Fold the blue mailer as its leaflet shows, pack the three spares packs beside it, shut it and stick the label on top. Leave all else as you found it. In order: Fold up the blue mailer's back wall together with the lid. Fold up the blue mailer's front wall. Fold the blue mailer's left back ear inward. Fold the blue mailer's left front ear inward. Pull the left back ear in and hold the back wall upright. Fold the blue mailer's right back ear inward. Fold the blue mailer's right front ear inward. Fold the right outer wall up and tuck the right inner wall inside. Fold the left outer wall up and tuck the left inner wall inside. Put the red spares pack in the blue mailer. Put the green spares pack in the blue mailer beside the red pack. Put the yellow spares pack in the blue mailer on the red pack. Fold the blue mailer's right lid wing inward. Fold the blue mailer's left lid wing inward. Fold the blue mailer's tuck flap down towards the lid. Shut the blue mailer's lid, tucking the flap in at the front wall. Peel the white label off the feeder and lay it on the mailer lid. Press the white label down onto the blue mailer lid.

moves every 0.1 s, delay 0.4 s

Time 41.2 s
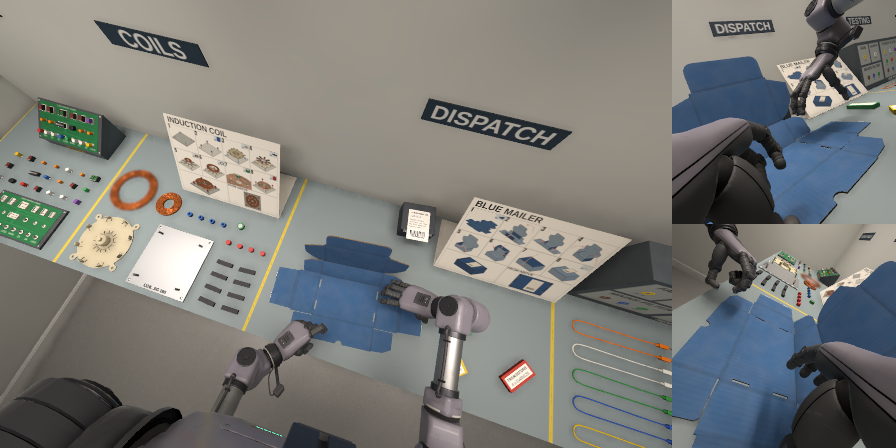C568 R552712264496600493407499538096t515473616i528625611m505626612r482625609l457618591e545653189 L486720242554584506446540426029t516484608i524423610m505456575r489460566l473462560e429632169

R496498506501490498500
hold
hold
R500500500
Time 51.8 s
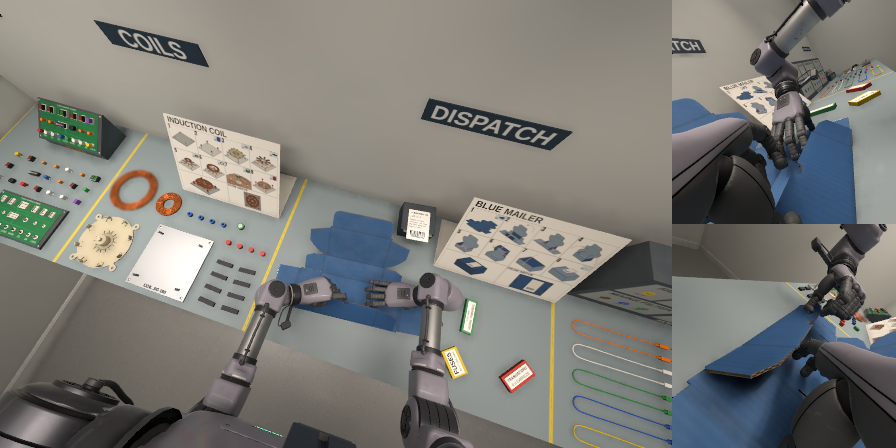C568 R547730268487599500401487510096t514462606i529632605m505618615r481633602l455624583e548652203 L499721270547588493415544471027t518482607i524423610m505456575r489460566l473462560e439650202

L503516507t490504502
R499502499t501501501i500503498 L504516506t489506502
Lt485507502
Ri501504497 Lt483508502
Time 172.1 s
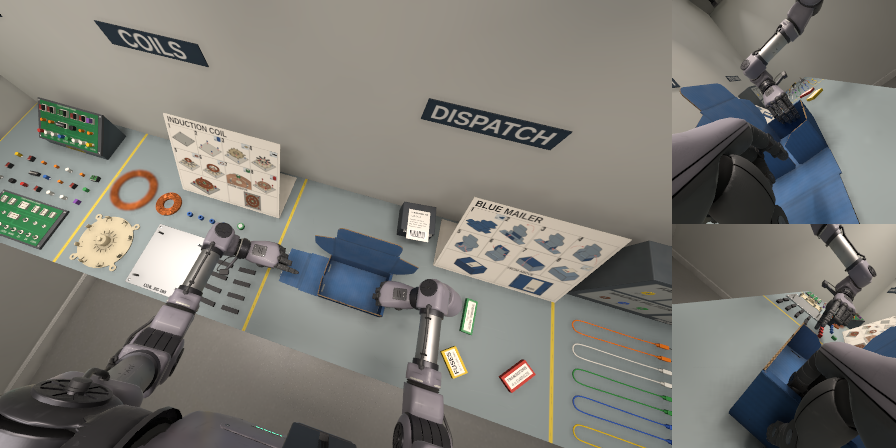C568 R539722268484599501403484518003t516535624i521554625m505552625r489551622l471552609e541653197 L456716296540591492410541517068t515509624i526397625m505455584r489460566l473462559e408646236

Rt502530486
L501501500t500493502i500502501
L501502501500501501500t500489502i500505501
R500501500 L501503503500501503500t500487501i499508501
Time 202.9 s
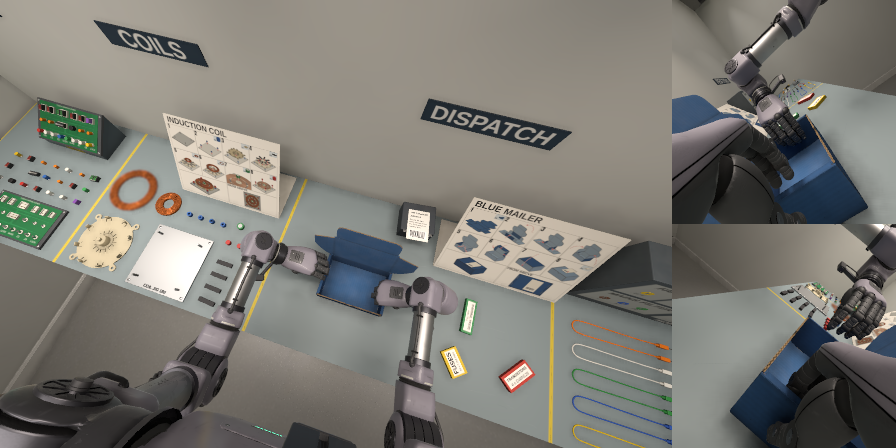C568 R538722269491600500402491519003t515534624i521553625m505552625r489550621l471552609e537652198 L484710289537593491410538522033t515477624i523429626m505429625r487429622l467428609e430653226

L499512499
L499515499m500501502
L498516498m500502503
L498516498i500501499m500503503
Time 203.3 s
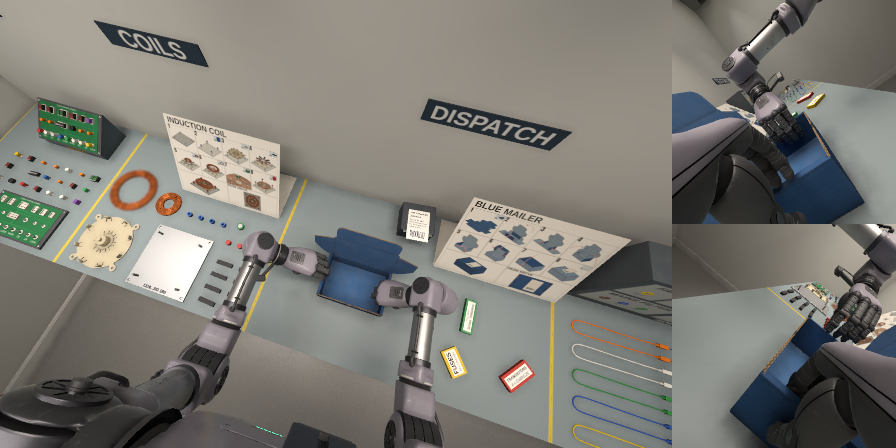C568 R538722269491600500402491519003t515534624i521553625m505552625r489550621l471552609e537652198 L484712289538592491411539522034t515477624i523429626m505428624r487429622l467428609e430652227

Lm500504504
Li500502499m500505504
hold
Li500503500m500506505
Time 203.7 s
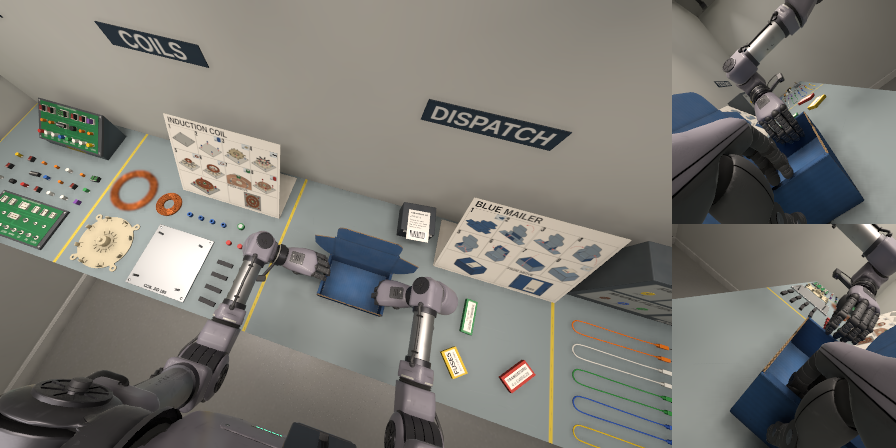C568 R538722269491600500402491519003t515534624i521553625m505552625r489550621l471552609e537652198 L485713289540591491412541523035t515477624i523428625m505426623r487429622l467428609e430652228

hold
R499503498t502523491i499487494m500495498r500498499 L499512498m500507506
R499503498500502501500t501508497i500495498m500498499r500499500 L498496497i500503500
R500502499500504502500t500499500i500501500m500501500r500501500 L495479495499498504500
R500500499500505503500l500501500 L485472488499498501500i500500501
R500500499501505502500i500501500m500501500r500501500l500502500 L473472483499497497500i500499500m500498498
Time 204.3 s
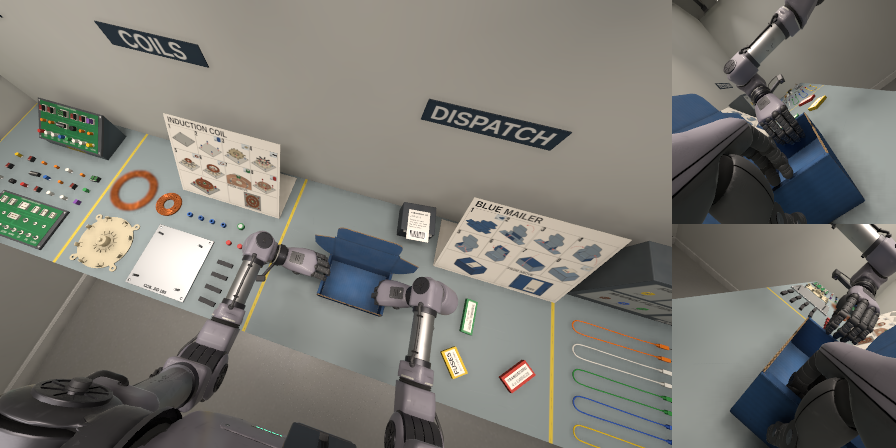C568 R538722269491600500402491519004t515534624i521553625m505552625r489550621l471552609e537653198 L485713289541591491412542523035t515477624i523428625m505427624r487429622l467428609e430652228

R500499499501506502500t500500499i500501500m500501500 L464479477498496495500i500498500m500496497
R500498500501506502500t500498500i500503500m500503500r500503499l499503500 L460483474498496493500i500499500
R501498501501505502500t500495500i501508500m500509500r500503498l499506500 L459485473499496492500
R501495501501505503500t500491500i501511500m500512500r499516499l498510501 L457485472499495492500
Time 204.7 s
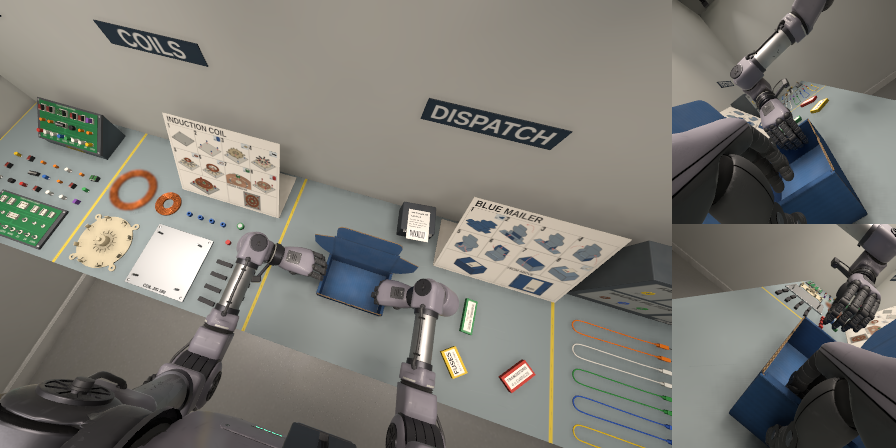C568 R538722269488599501404488524008t515532624i521555625m505554625r489552622l471552609e538653195 L480704286539592491411540520031t515477624i523430626m505433629r487429622l467428609e420651221

R502479500502503504500t500490500i501513500m500512500r499512500l497514501 L458485473498495493500
R505463500502501504500t500494500m500509500r499514501 L461485475498496493500
R509460498t500499500l498508500 L477491485499498495500
R515465495501500500500m500503500 L492497495
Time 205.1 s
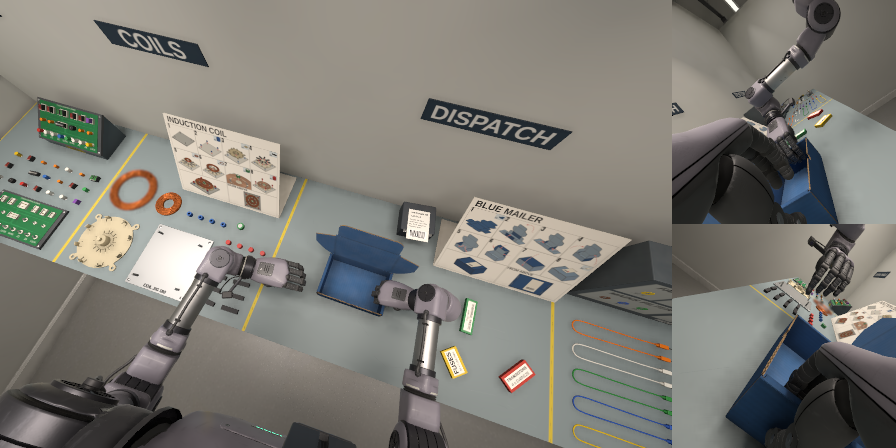C568 R538721269485599504407484532020t515527624i522562625m505562625r488558621l469559609e540653192 L462696274550587493414550513033t515477625i523429626m505429626r487429622l467428609e391638213

R528476489501499494500r500501500
R537489484501498489500
R541494482500498487500
R539495483500499487500
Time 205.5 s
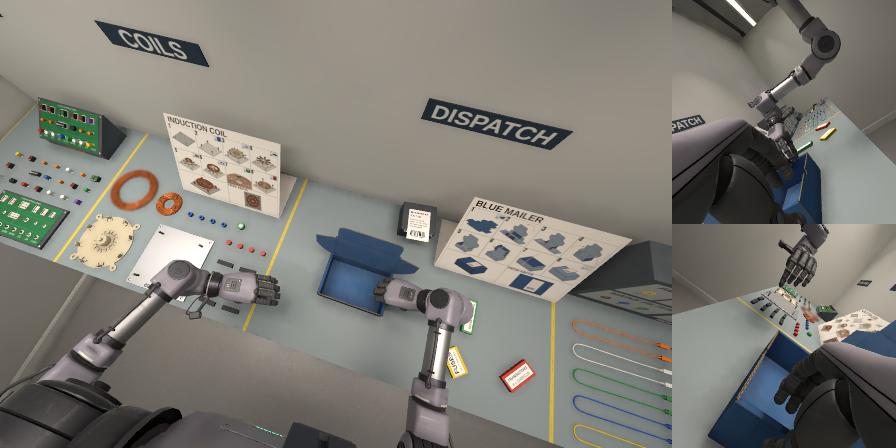C569 R541706267482598506408481534034t515521624i523570625m505570625r487571621l467571610e543652185 L451691266555583493417556509033t515477625i523429626m505429626r487429622l467428609e374623213

R525497489500499491500
R508500496
hold
hold
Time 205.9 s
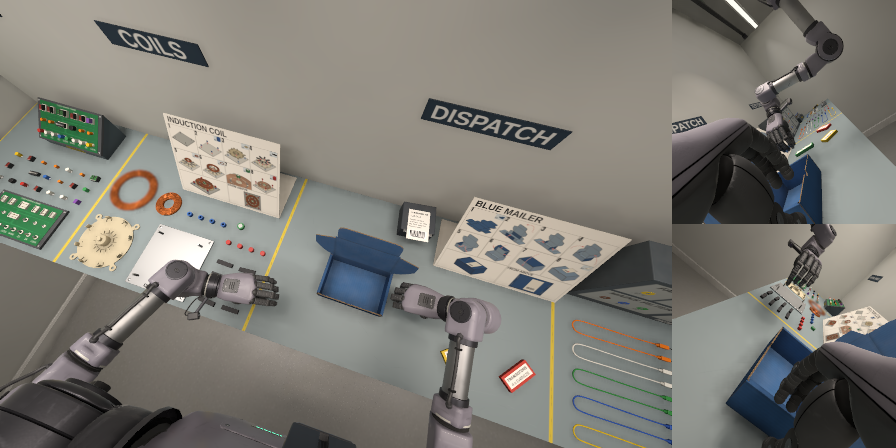C568 R559701261499600507405497531034t515522624i523571625m505571625r487571621l467572609e555651179 L451692267556583493418556509033t515477625i523429626m505429626r487429622l467428609e375624214

R500500500
hold
L500500499
hold
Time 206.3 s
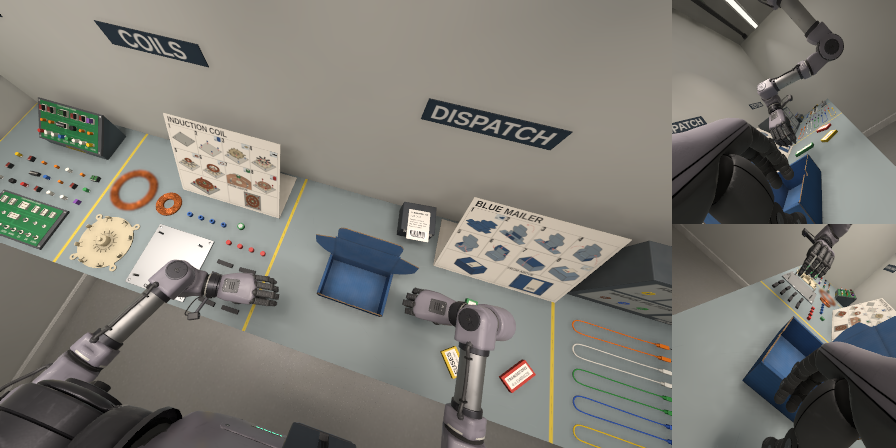C568 R561701260502600507405500530034t515522624i523571625m505571625r487571621l467572609e556651178 L451692267556583493418556509033t515477625i523429626m505429626r487429622l467428609e375624214

hold
hold
Ri500502501
Rt500492502i501511502m500506501r500495498l500499500
Rt500480502i502523502m500517502r501481487l503486495
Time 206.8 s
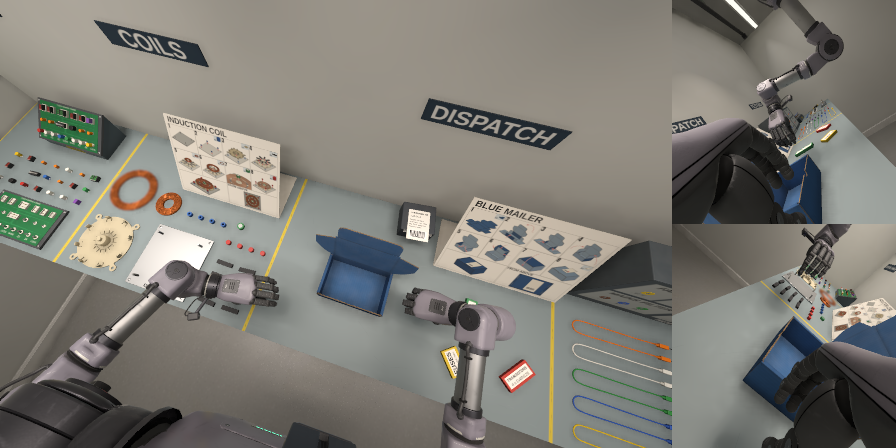C568 R561701260502600507405500530034t515522624i523571625m505571625r487571621l467572609e556651178 L451692267556583493418556509033t515477625i523429626m505429626r487429622l467428609e375624214

Rt500471500i502526500m500528501r502470467l506469480
Rt500474497i502523497m500528499r501474453l506468462
Ri501513497m500519498r500490462l503482460
Rt500493498r500500480l501495473
Rr500499493l500501487
Rr500499496l500500494
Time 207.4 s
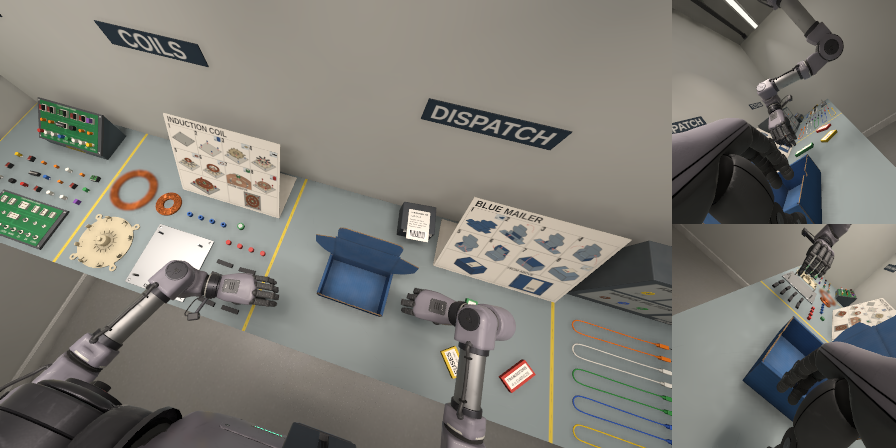C568 R561701260502600507405500530080t515499626i525596627m505593627r489545599l472548598e556651178 L451692267556583493418556509033t515477625i523429626m505429626r487429622l467428609e375624214

Ri500501500 Lt500501500i500498500m500499500
Lt499508502i501490502m500494501r500505498l500501500
Lt499520502i502479502m500483502r502522485l503514495
Lt500529499i503471499m500472501r502529467l506531480
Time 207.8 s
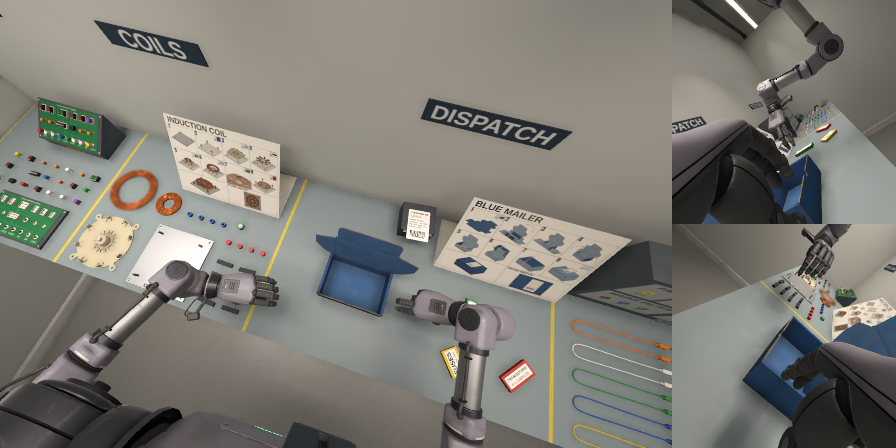C568 R561701260502600507405500530096t515488623i526605625m505606625r489540569l473537562e556651178 L451692267556583493418556509033t515477625i523429626m505429626r487429622l467428609e375624214

Lt501527497m500472499r501525453l506532462
Li501486497m500481498r500509463l503518460
Lt500508498m500491498r500502481l500505473
Lr500501493l500499487
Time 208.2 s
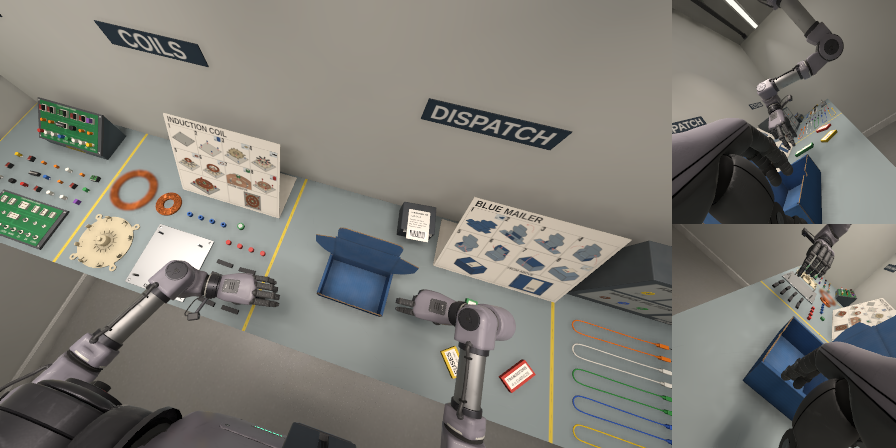C568 R561701260502600507405500530096t515488623i526604625m505606625r489540566l473537560e556651178 L451692267556583493418556509059t514490627i524414628m505418627r488444613l469437607e375624214

Lr500500495l500500494
hold
R502501499500504500500t500503501i500496501m500497500 Lr500499498
R505503498500511500500t500507502i499493501m500493500
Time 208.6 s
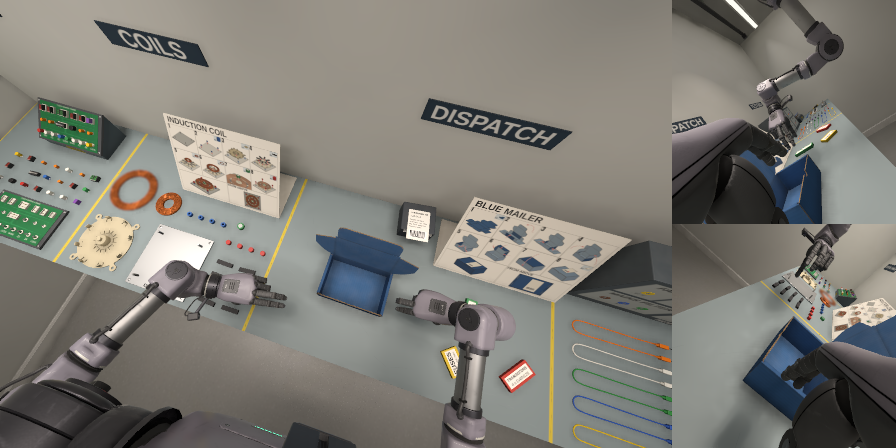C568 R561701260502600507405500530096t515488623i526604625m505606625r489540566l473537560e556651178 L451692267556583493418556509096t515512623i526395624m505394626r489461570l473463563e375624214

R508505495500516500500t500510501i499491500m500490500
R511505493500517500500t500511501i499494499m500489500
R516505489500516499500t500511500m500489500
R524504485500513499500t500503500i500500499m500495500
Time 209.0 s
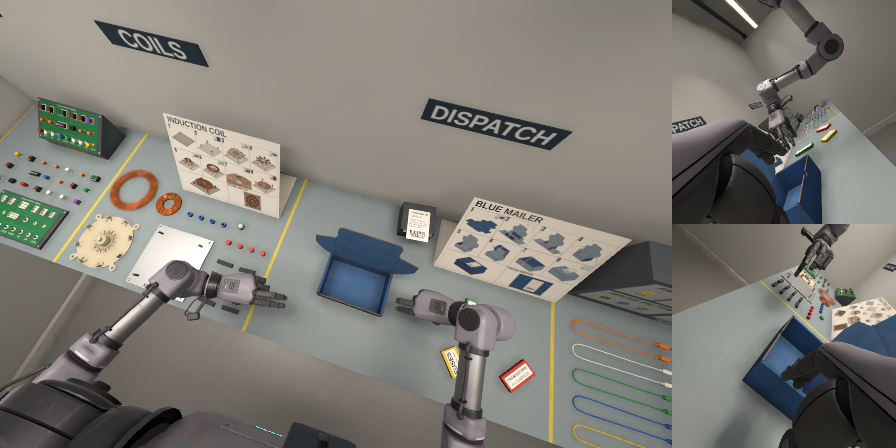C568 R562701260502600507406500535096t515489623i525601626m505604625r489540566l473537560e556651176 L451692267556583493418556509096t515512623i526395624m505394625r489460566l473463560e375624214

R532505480501511500500t500503500i500497500m500496500
R539505476501509500500t500502500i500499500 L501500500
R543505473500508500500t501514500i500494500m500493499r500500498l500501498
R543504473500508500500t500500499i500499500m500499500r500500499l500501500
